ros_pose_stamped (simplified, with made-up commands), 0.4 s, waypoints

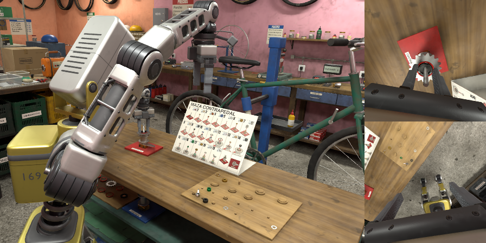R 402 23 498, 0 0 -100, 0 -100 0, 110. L 285 713 117, 1 1 -100, 98 20 1, 34. Base. Camera 153 -822 661, 21 93 -31, 98 -21 3
right_pose: {position: {x: 0.4022, y: 0.0228, z: 0.4976}, orientation: {x: -1.000, y: 0.000, z: -0.001, w: 0.002}}
right_gripper: {position: 0.1100}
left_pose: {position: {x: 0.2853, y: 0.7128, z: 0.1174}, orientation: {x: 0.631, y: 0.776, z: 0.006, w: 0.001}}
left_gripper: {position: 0.0343}
base: {forward: 0.0000, left: 0.0000, turn_left: 0.000}

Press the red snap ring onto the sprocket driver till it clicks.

right_pose: {position: {x: 0.4034, y: 0.0258, z: 0.4973}, orientation: {x: -1.000, y: 0.000, z: 0.000, w: 0.000}}
left_pose: {position: {x: 0.2860, y: 0.7136, z: 0.1156}, orientation: {x: 0.631, y: 0.776, z: 0.002, w: 0.001}}
left_gripper: {position: 0.0342}
